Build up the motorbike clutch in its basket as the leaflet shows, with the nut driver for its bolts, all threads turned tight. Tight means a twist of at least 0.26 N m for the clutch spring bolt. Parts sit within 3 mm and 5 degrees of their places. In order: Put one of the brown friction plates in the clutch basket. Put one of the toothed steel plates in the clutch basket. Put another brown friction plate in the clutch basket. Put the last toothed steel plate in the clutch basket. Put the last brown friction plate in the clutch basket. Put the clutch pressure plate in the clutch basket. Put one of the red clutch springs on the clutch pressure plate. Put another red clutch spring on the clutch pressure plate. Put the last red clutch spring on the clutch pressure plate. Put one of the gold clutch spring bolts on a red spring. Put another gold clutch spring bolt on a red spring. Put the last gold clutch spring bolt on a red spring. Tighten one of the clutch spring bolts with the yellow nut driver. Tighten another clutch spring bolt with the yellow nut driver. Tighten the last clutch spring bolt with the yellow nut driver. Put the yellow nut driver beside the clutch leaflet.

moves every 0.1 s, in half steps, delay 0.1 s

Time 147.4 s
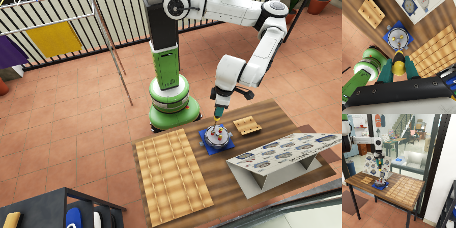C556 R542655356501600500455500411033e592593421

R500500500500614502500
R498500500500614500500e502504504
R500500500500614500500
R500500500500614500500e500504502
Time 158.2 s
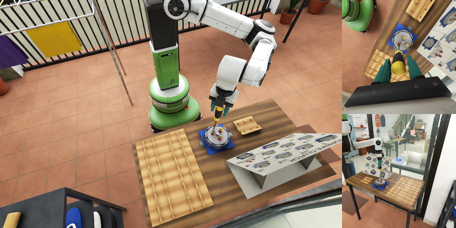C556 R543655356500600500595500467044e589610423

R500498500500390500500e500496498
R498498500500388500500e500500498
R500500500500386500500e498508500
R500500500500386500500e500500500
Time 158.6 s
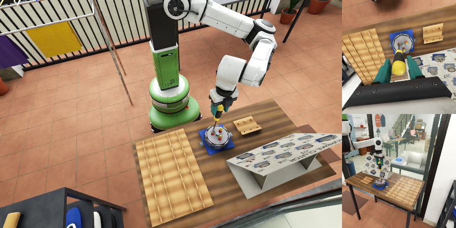C556 R542655356500600500588500547044e588611423

R500500500500388500500e498502500
R500500502500390500500e500498500
R500500502500390502500e502496502
R500498500500390502500
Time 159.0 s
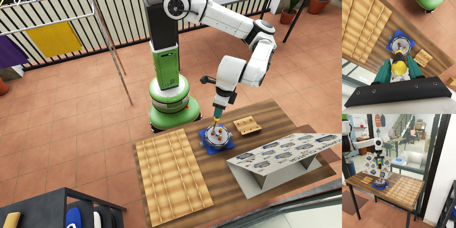C556 R543656356500600500526500596044e589611423

R500498500500390500500e500498500
R498500500500388500500e500496498
R500498500500394500500
R500500500500432500500
